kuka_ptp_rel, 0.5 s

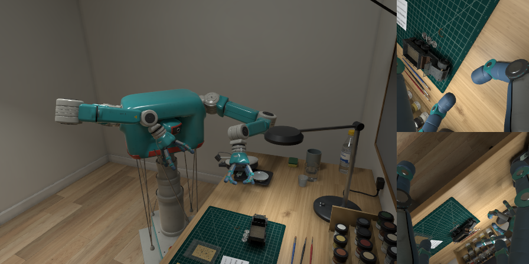R joints 107 52 -86 124 87 -48 44, 390 -13 177, 20 48 -86, 49 70 51, 126, tips 0 -72 123, 72 0 123, 0 72 123, -72 0 123. L joints 62 55 -51 108 -124 70 -87, 568 188 100, 54 -23 -81, -77 -54 -35, 29, tips 0 21 111, 94 0 111, 0 -21 111, -96 0 108. Torso joints 331. Camera 1367 -229 666, -89 28 -35, 32 95 -5

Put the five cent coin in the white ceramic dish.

R: PTP_REL {A1 1.85, A2 13.51, A3 -0.46, A4 6.20, A5 8.14, A6 -8.11, A7 -10.45}
L: PTP_REL {A1 7.15, A2 -15.99, A3 -7.00, A4 -20.87, A5 -8.14, A6 -9.65, A7 -12.06}
L: GRIP(28.8)
